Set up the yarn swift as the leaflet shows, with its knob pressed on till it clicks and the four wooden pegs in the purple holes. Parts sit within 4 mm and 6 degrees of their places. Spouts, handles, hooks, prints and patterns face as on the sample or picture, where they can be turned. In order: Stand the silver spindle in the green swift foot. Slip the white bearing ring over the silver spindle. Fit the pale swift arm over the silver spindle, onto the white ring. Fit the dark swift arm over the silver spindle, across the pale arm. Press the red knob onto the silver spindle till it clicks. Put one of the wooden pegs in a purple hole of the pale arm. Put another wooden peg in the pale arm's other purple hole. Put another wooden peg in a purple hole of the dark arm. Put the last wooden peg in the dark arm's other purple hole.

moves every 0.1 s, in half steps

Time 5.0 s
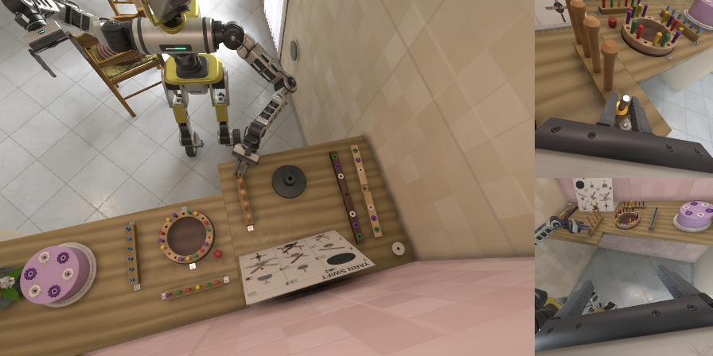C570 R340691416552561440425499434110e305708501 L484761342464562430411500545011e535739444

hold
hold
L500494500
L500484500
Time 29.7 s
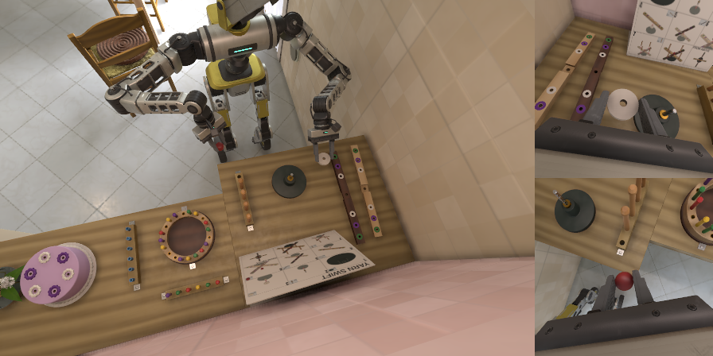C570 R469731362527592473430500429030e385698391 L573737354516565425402500478051e595730454

hold
hold
hold
R501500490 L492500497500502500500
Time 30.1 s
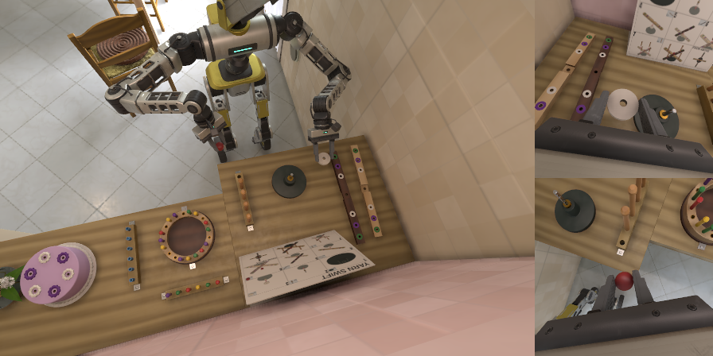C570 R469731362527592473430500429030e385698391 L573737354516564425402500479051e595730454

R504500478 L479500492500506500500
R509500459 L463502483500512500500
R512500439 L446504478500516500500
R514500421 L430504471500522500500
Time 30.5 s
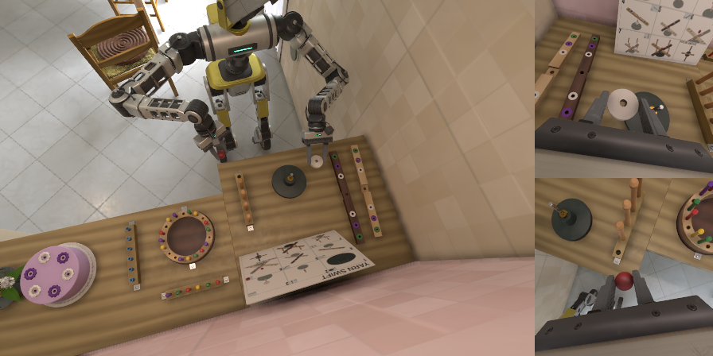C570 R471731352527592473430500429030e389698389 L563738350509565424401500488051e593731450

R517500410 L417504464498526500500
R516500417 L411506462498526500500
R513500431 L415510466500526500500
R508498451 L436522477500520500500
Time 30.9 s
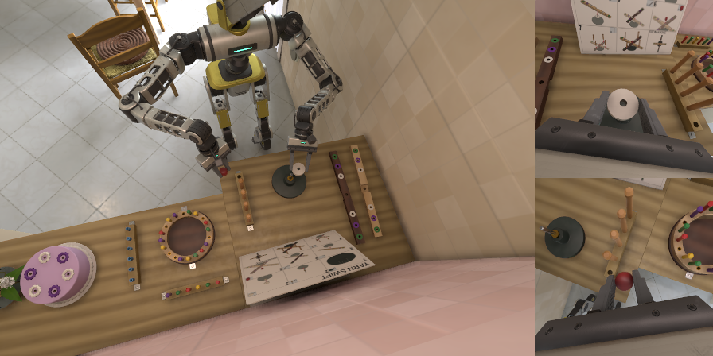C570 R474731336527592474430500429030e397699384 L546739343495564424400500506051e585732441

R506498471 L461534487498512500500
R503498488 L483532493
L496522498500502500500
L500512500
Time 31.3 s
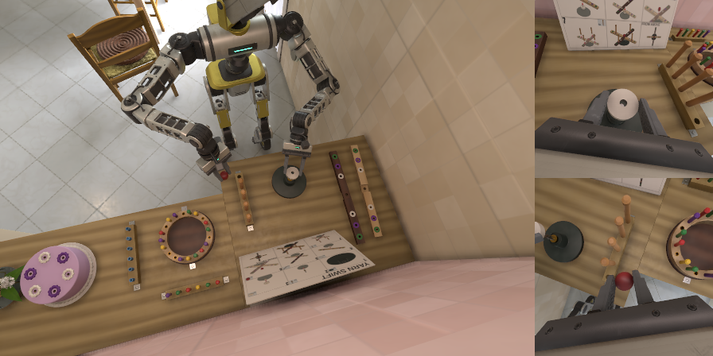C570 R475731332527592473430500429030e400699382 L541746341491564424401500512051e583735440

R500500500
hold
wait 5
L500502500
L500506500
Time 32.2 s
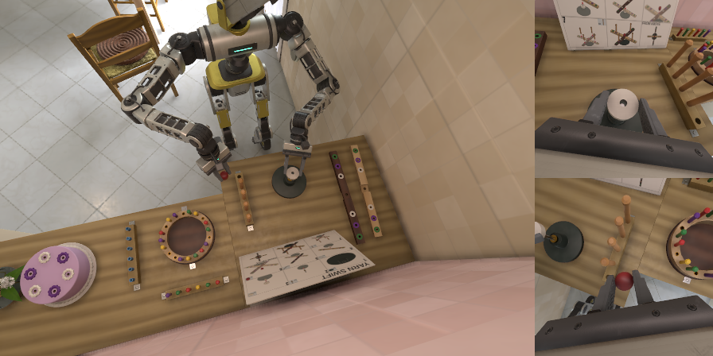C570 R475731332527592473430500429030e400699382 L541746341491564424401500512051e583735441

L498510500
L498510500
L500510500
L500512500
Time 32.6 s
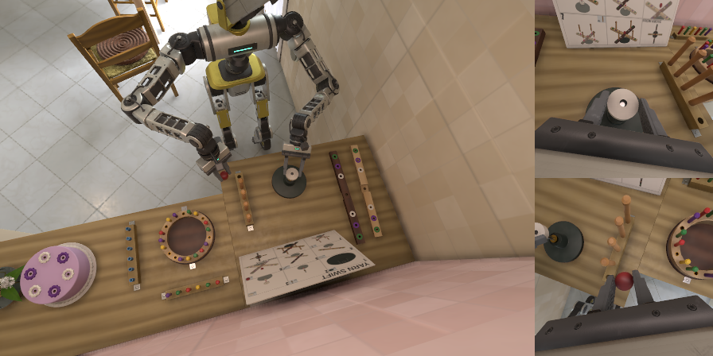C570 R475731332527592473430500429030e400699382 L541749341491564424401500512051e582736441

L500512500
L500510500
L500510500
L500512500
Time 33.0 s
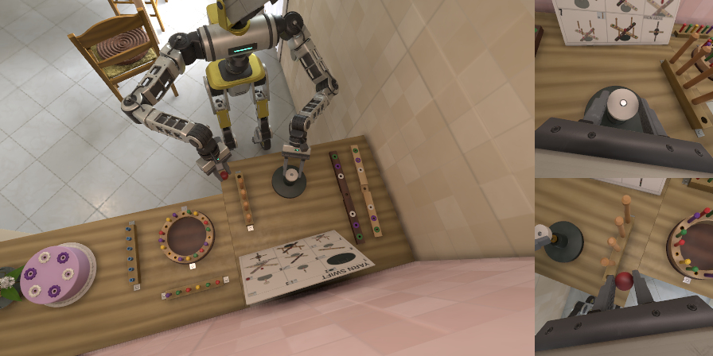C570 R475731332527592473430500429030e400699382 L541751341491564424401500512051e582737442

L500512500
L500510500
L500510500
L500512500
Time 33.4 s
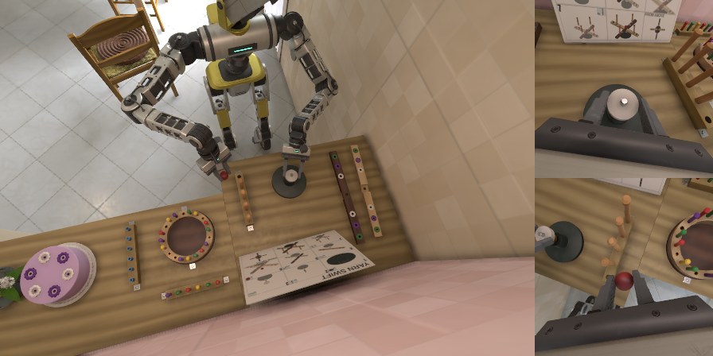C570 R475731332527592473430500429030e400699382 L541754341491564424401500512051e582738442

L500512500
L500510500
L500510500
L500512500
